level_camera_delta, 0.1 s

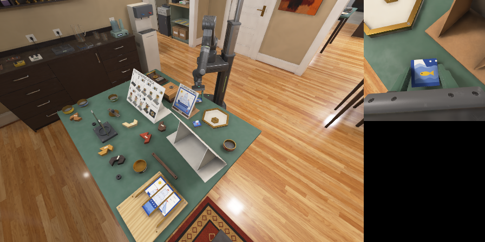R 142 872 1074, 6 82 -57, -99 0 -10, 57. Base. Camera 1728, -1 73 68, 100 1 0

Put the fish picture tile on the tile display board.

R496459509500500500492 B500500500
